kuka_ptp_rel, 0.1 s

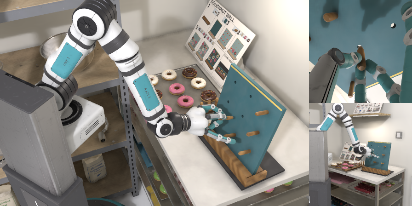R joints 75 26 133 -50 -58 16, 356 -489 221, 81 -51 -29, 26 -15 96, 7, tips 0 -11 145, 90 -29 145, 8 11 146, -6 9 146, -91 -30 145. Torso joints 734. Base. Camera -563 -835 1146, 62 43 -66, 54 -84 -3

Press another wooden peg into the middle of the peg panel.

PTP_REL {A1 -0.18, A2 1.87, A3 -1.56, A4 0.46, A5 -1.60, A6 -0.27}
GRIP(17.8)
